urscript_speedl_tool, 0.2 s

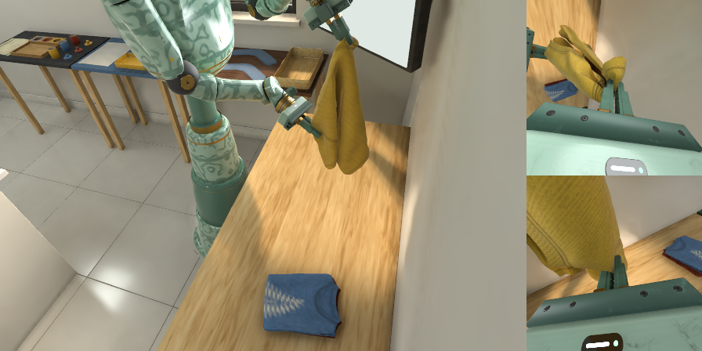R 114 677 847, 70 43 -56, -62 -1 -78, 3. L 184 401 873, 52 81 -26, 78 -58 -25, 5. Base. Camera 1015, -6 71 70, 100 9 0

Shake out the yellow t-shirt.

speedl(in_tool([0.018, 0.016, -0.005, 0.13, -0.07, -0.22]), a=5) # right
rq_move(250) # right
speedl(in_tool([0.026, -0.002, 0.000, 0.00, 0.00, 0.00]), a=5) # left
rq_move(248) # left
set_base([0.000, 0.000, 0.00])
